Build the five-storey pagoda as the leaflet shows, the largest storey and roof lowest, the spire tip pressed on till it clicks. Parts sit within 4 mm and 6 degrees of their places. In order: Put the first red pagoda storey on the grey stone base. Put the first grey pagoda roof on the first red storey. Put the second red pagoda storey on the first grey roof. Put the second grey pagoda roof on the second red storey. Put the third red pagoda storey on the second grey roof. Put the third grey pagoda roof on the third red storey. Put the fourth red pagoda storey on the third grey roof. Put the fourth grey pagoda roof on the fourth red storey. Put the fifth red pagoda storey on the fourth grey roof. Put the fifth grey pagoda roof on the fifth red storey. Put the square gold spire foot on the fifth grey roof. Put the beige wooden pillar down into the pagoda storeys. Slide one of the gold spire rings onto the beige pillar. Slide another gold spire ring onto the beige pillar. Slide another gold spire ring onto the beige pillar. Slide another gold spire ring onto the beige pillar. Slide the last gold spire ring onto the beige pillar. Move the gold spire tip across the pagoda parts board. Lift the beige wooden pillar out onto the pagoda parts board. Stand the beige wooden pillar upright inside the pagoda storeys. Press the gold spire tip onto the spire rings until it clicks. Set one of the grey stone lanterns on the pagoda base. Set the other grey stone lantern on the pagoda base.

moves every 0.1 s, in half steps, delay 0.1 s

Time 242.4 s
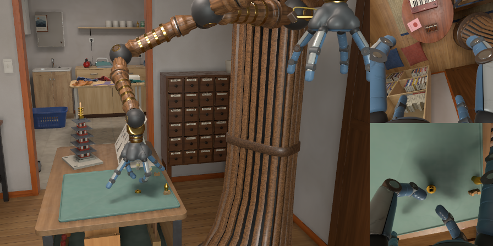C515 R448666626501600500569500427035t500473663i644500660m500527663r354500658e420536707 L598530502500600500428500569195t500610679i610500679m500390679r390500679e517488563

R499548503499500503500
R498546501
R500538500
R498528501
R498518501500500500500
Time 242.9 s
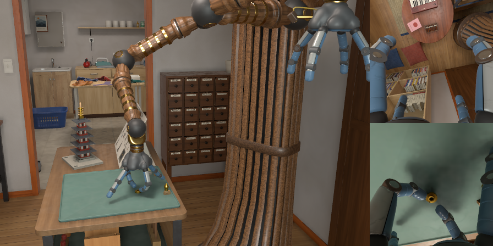C515 R448677626499600500569500428035t500473663i644500660m500527663r354500658e423543705 L598530502500600500428500569195t500610679i610500679m500390679r390500679e517488563

R498508501
hold
hold
Rt500505500i502500498m500495500
hold
Rt500505500m500495500
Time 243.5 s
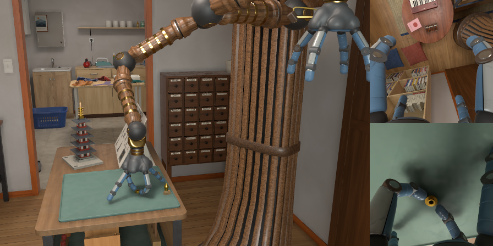C515 R448679626499600500569500428033t500474663i643500660m500526663r354500658e424544704 L598530502500600500428500569195t500610679i610500679m500390679r390500679e517488563

R498502501t500505500i503500497m500495500
Rt500505500m500495500
Rt500501500m500499500
Rt500502498i503500497m500497497r501500501
Rt500503497i500500499m500494496r504500504
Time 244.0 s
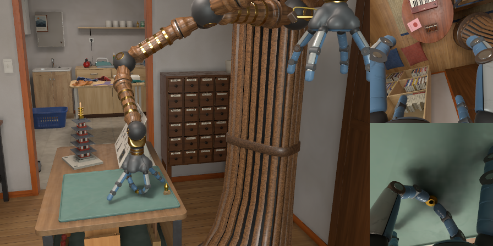C515 R448679626499600500569500428022t500480664i642500661m500521664r354500658e424544704 L598530502500600500428500569195t500610679i610500679m500390679r390500679e517488563

R498496501i498500502m500495496r506500505e496492493
R498480501i498500502m500494497r506500505e491482496
R498466501t500504497i498500501r506500505
R498458501i497500502m499493496r508500506
R499462503t500505497i495500503m499492495r508500506
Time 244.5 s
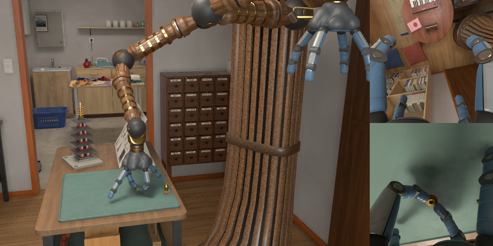C515 R448675626499600500569500428021t500480663i637500665m501521663r361500664e422541705 L598530502500600500428500569195t500610679i610500679m500390679r390500679e517487563

R498472501i492500505r506500504
R500484500i492500505r506500504
Ri492500505r506500504
Ri492500505r506500504
Ri492500504r504500502
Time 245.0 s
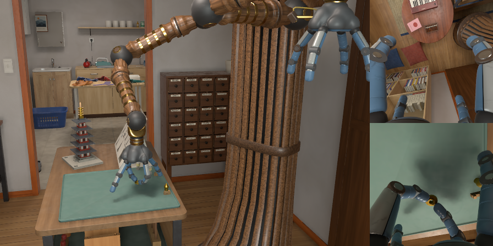C515 R448668626499600500569500428021t500480663i627500671m501520663r371500671e420537706 L598530502500600500428500569195t500610679i610500679m500390679r390500679e517488563

hold
R496496505i496500502r501500500
R490488511i496500502r503500502
R477478524r505500502
R464468541
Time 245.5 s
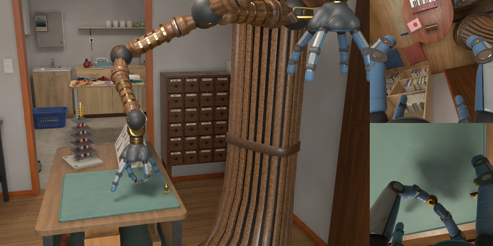C515 R447666627499600500569500428021t500480663i618500676m501520663r376500674e420536708 L598530502500600500428500569195t500610679i610500679m500390679r390500679e517488563

R454460555e480450550
R443452564i499500500r504500501e479440560
R438448570e481436564
R439448572e485434563
R439448572
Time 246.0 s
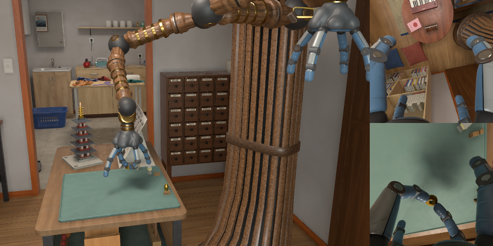C515 R434654642499600499569500428021t500480663i615500677m501520663r384500677e415522724 L598530502500600500428500569195t500610679i610500679m500390679r390500679e517488563

R438448570
R438448570
R439448569
R438448570e517462577
R438448570e523470578
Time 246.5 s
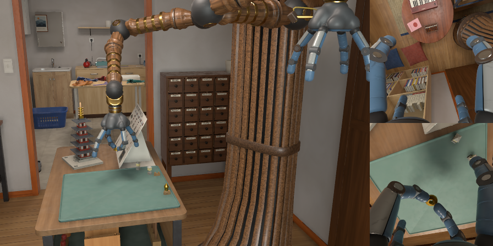C515 R416638663499600499569500428021t500480663i615500677m501520663r385500677e416503748 L598530502500600500428500569195t500610679i610500679m500390679r390500679e517487563

R437448573e520454565
R438448570e517442553
R437448568
R437448568501500497500
R438448570
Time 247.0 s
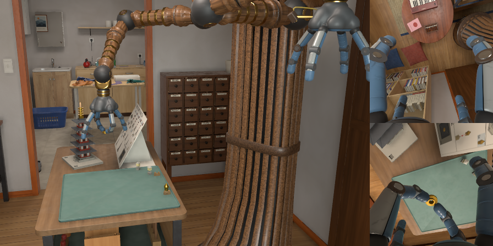C515 R401624680499600500569500428020t500480663i615500677m501520663r385500677e421492762 L598530502500600500428500569195t500610679i610500679m500390679r390500679e517488562

R436450571e523450540
R436450571
R435450569
R438450570
R438448570e524462527
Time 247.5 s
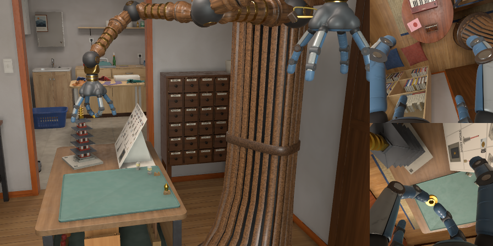C515 R383607702500600500570499428020t500480663i615500677m501520663r385500677e429479776 L598530502500600500428500569195t500610679i610500679m500390679r390500679e517487563

R437448568
R440450566
R444454561e514476515
R450466555
R455474545
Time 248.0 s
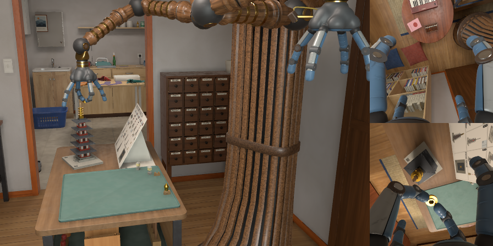C515 R369594718501600499569499428020t500480663i615500677m501520663r385500677e433473781 L598530502500600500428500569195t500610679i610500679m500390679r390500679e517488562

R464484537
R474494526
R483506515
R490512506
hold
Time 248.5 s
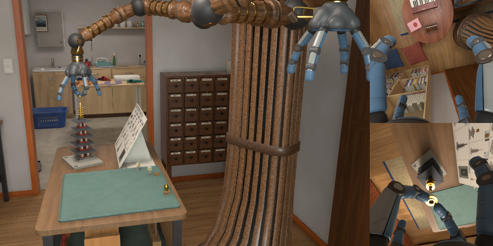C515 R361590727500600499569499428020t500480663i615500677m501520663r385500677e435474782 L598530502500600500428500569195t500610679i610500679m500390679r390500679e517488562

hold
hold
Rt500506496m497492495
hold
R496504500
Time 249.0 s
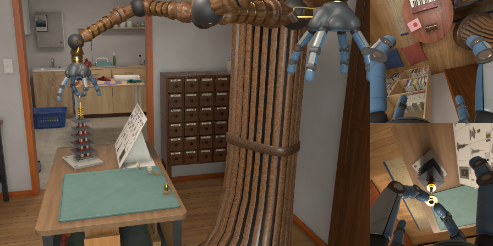C515 R360590728500600500569500428021t500480663i615500677m500520663r385500677e435474782 L598530502500600500428500569195t500610679i610500679m500390679r390500679e517488562

hold
R494504499m500492495
hold
R497504499
R498508501502502499500
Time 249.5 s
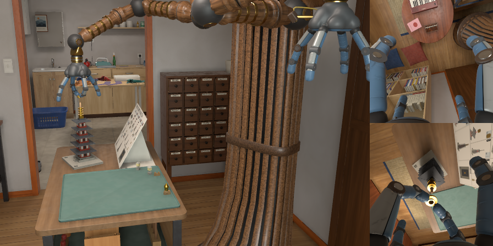C515 R360590727500600500569500428021t500480663i615500677m499521663r385500677e434475782 L598530502500600500428500569195t500610679i610500679m500390679r390500679e517488562

R498524501503502498500e490500488
R497542499505500497500e483510480
R497546499505498497500
R497542499
R497538502500500500500
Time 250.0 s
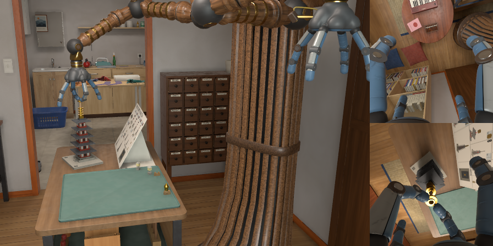C515 R360597727502600503569500428021t500480663i615500677m499521663r385500677e432478779 L598530502500600500428500569195t500610679i610500679m500390679r390500679e517487562

R498536501
R496524500
R496510500
hold
hold
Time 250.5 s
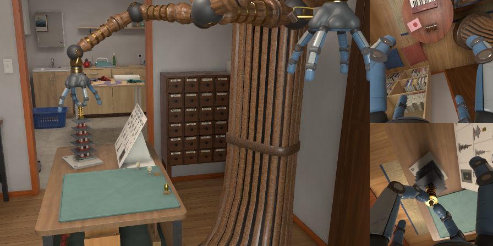C515 R360604728502600503569500428021t500480663i615500677m499521663r385500677e431482779 L598530502500600500428500569195t500610679i610500679m500390679r390500679e517487562

Rt500504497m500494496
Rt500501499m500498499
Rt500499500m500501500
Rt500498500
Rt500498500m500503500
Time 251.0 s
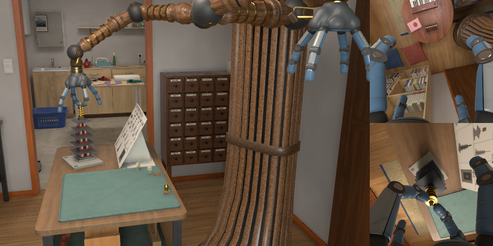C515 R360604728502600503569500428021t500480663i615500677m500521663r385500677e431482779 L598530502500600500428500569195t500610679i610500679m500390679r390500679e517487562

R497504499t500497500m500503500
Rt500496500i502500499m500504500r498500499
Ri514500493r486500493
Ri521500489r479500489
Ri520500488r483500490
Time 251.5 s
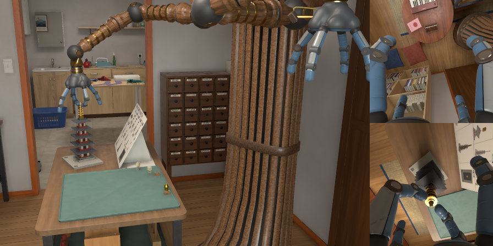C515 R360604728502600503569500428031t500475663i624500673m500525663r376500673e431482779 L598530502500600500428500569195t500610679i610500679m500390679r390500679e517487562

R496502500i513500490r485500489
R496492500i509500492r489500491
R497480499e503476501
R497466499i508500493r495500496e503468501
R494458499e503470501
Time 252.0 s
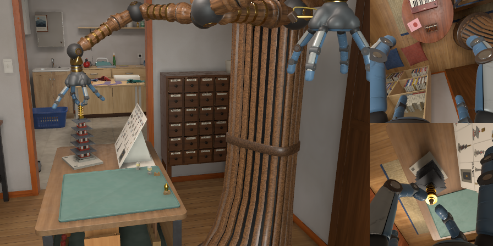C515 R360601728502600503569501428031t500475663i639500664m500526663r357500659e431480779 L598530502500600500428500569195t500610679i610500679m500390679r390500679e517488562

R494460499i503500497e503472501
R496468500i503500497
R496476500
R497488499i506500494
hold
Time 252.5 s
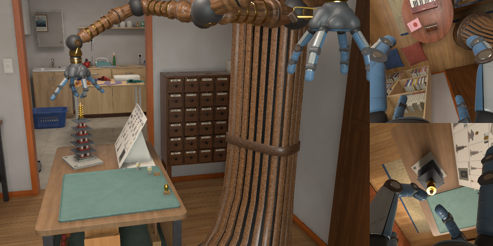C515 R360591727502600503569501428031t500475663i640500663m500526663r354500657e433474780 L598530502500600500428500569195t500610679i610500679m500390679r390500679e517487562

hold
hold
Rt500497503i504500496m500503503r502500502
Rt500479513i496500502m500521513r510500508
Rt500453519i487500509m500547519r523500516
Rt500433513i480500511m500565513r530500517
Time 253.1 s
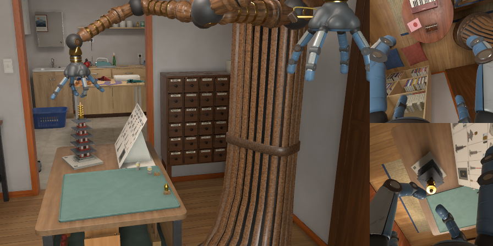C515 R360590727502600503569500428044t500468668i637500665m500532668r357500660e433473780 L598530502500600500428500569195t500610679i610500679m500390679r390500679e517487562

Rt500441502i485500508m500558503r526500513
Rt500464496i490500504m500536497
Ri492500502m500519496
hold
Rt500498500
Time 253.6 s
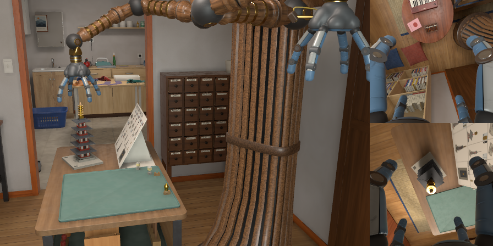C515 R360590727502600503569500428195t500391679i614500678m500606680r390500678e433473780 L598530502500600500428500569195t500610679i610500679m500390679r390500679e517487562

Rt500499500i499500500
R498498497t500509500i494500500m500494500r506500500
R500490493t500513500i489500500m500489500r512500500
R508492483i488500500m500488500r512500500
R522502467t500507500i489500500m500489500r511500500e497484492
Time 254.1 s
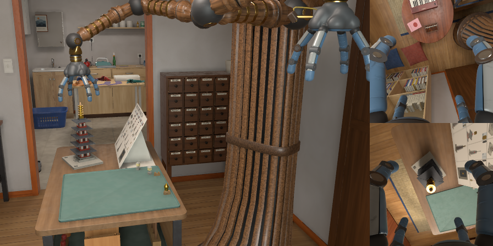C515 R360589727502600503569501428184t500399679i603500679m500603679r397500679e433473780 L598530502500600500428500569195t500610679i610500679m500390679r390500679e517487562

R535512447500498500500t500505500i489500500m500489500r512500500e490488485
R545518429t500505500i489500500m500489500r512500500e489492483
R554520421499498498500t500506500i489500500m500489500r512500500e487492480
R559522418499496498500t500507500i489500500m500489500r512500500e484494475
R562526421t500508500i489500500m500489500r512500500e481502474
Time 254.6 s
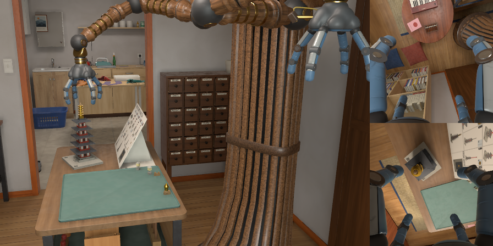C515 R372591711502600503570501429156t500409679i585500679m500585679r416500679e431470776 L598530502500600500428500569195t500610679i610500679m500390679r390500679e517488562

R565532426t500509500i488500500m500489500r512500500e480506472
R567536430497498499500t500509500i488500500m500488500r512500500e480510472
R569542433497496499500t500509500i488500500m500488500r512500500e480516472
R572544438t500509500i488500500m500488500r512500500e478522469
R573546440500498500500t500509500i488500500m500488500r512500500e476524461
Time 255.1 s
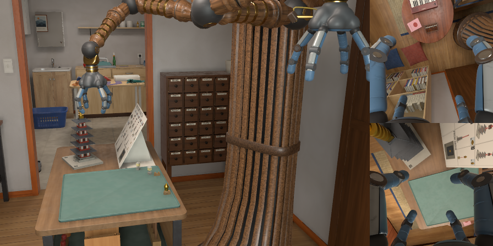C515 R391599691502600502572500430125t500423679i568500679m500567679r434500679e425472768 L598530502500600500428500569195t500610679i610500679m500390679r390500679e517487562

R573546443500496500500t500511500i488500500m500488500r512500500e477526463
R574548444t500512500i488500500m500487500r512500500e476534458
R575550446497498499500t500512500i487500500m500487500r512500500
R576552448498498501500t500513500i487500500m500487500r512500500
R575552450500498500500t500513500i487500500m500487500r513500500
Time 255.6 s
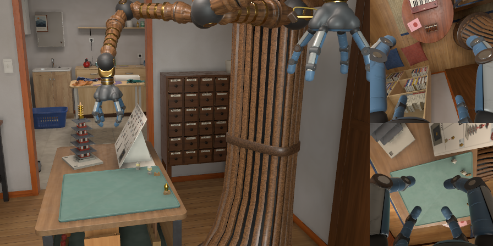C515 R412612674501600502574500432088t500440679i549500679m500548679r453500679e419482758 L598530502500600500428500569195t500610679i610500679m500390679r390500679e517487562

R575552450500496500500t500513500i487500500m500487500r513500500e480554449
R575554450t500514500i487500500m500488500r512500500e482558445
R576554452497498499500t500514499i494500499m500493499r506500499e487564442
R576554452497498499500t500514499i495500499m500495499r504500499
R577554454t500503499i494500498m500494498r506500498
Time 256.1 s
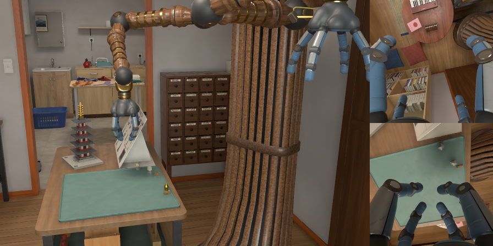C515 R433626660501600501575500434048t500463679i531500679m500530679r470500679e414498744 L598530502500600500428500569195t500610679i610500679m500390679r390500679e517487562

R577554454500498500500t500501500i498500500m500499500r501500500
R576554452500496500500t500501500
R577554454498496501500t500505499i497500499m500497499r503500499
R577554454t500501500i501500500m500501500r499500500
R576552455498498501500t500501500i499500500m500499500r501500500
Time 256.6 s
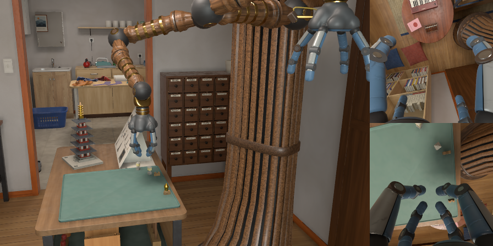C515 R455641647501600501577500436038t500470678i527500678m500527678r473500678e414519727 L598530502500600500428500569195t500610679i610500679m500390679r390500679e517487563

R572550457t500503499i495500498m500495498r504500498
R565548461t500500501i501500500m501500500r499500500
R554546466500498500500t500500501i503500501m500503501r497500501
R542542473
R530538484e518532465
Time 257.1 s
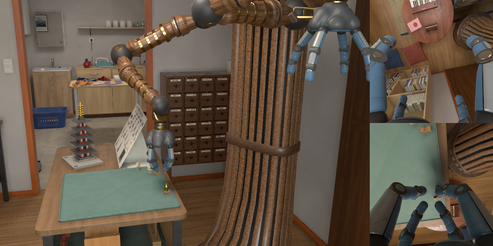C515 R474655635500600501578501437035t500471679i526500678m500526678r474500678e420537711 L598530502500600500428500569195t500610679i610500679m500390679r390500679e517487563

R518532491
R507522496
R502514499
hold
R499502503
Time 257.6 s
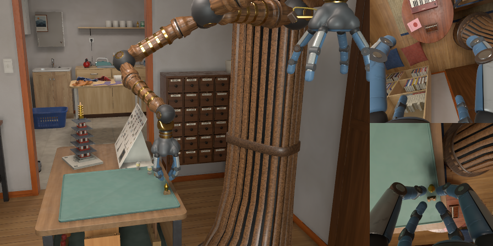C515 R479662632500600501578501437037t500471679i528500679m500528679r472500678e424543706 L598530502500600500428500569195t500610679i610500679m500390679r390500679e517487563

hold
R498502501
hold
hold
R498500501
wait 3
R499512503498498501500
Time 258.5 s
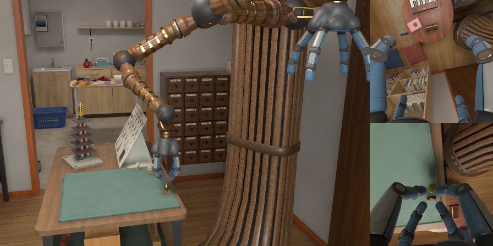C515 R479662633500600501578501437037t500471679i528500679m500528679r472500678e424543706 L598530502500600500428500569195t500610679i610500679m500390679r390500679e517487563

R499522503
R498534501
R498542501497500499500
R498540501
R497532502
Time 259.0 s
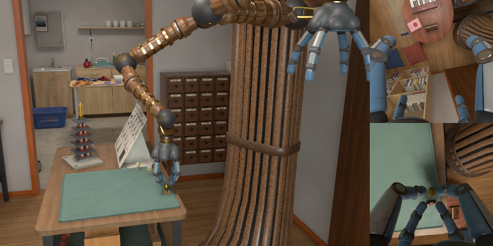C515 R480669633500600500578500438037t500471679i528500679m500528679r472500679e426546706 L598530502500600500428500569195t500610679i610500679m500390679r390500679e517487563

R499524503
R498516501
R500508500
hold
hold
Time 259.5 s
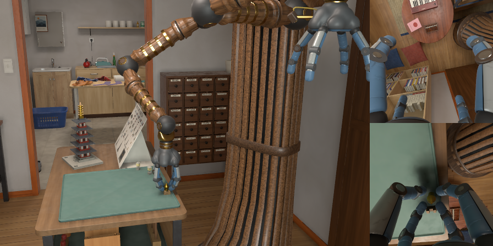C515 R479674633500600499579500438037t500471679i528500679m500528679r472500679e427549706 L598530502500600500428500569195t500610679i610500679m500390679r390500679e517487563

hold
Rt500506500i495500500m500495500r504500500
hold
Rt500506500i495500500m500495500r505500500
Rt500506500i495500500m500495500r505500500
Rt500506500i495500500m500495500r505500500
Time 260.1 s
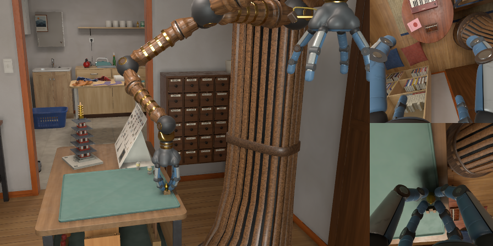C515 R479674633500600499578500438024t500479679i523500679m500523679r477500679e428549706 L598530502500600500428500569195t500610679i610500679m500390679r390500679e517487563

Rt500506500i495500500m500495500r505500500
Ri495500500m500494500r505500500
Rt500500499i495500500m500499499r501500500
R498494501t500505497i496500498m500495497r504500498
R498482501t500511495i489500494m500487493r512500494
